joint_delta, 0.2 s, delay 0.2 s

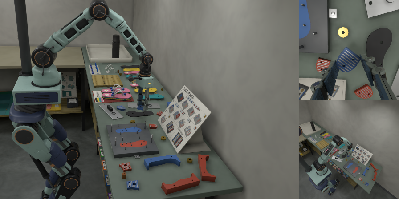R joints 8 43 6 97 -7 40 -16, 552 -33 842, 0 -1 -100, -32 95 -1, 50. Torso joints 350. Base. Camera 169 -1478 1559, 25 87 -41, 97 -25 8

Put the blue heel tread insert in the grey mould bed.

R488473451544552480640490 B500500500
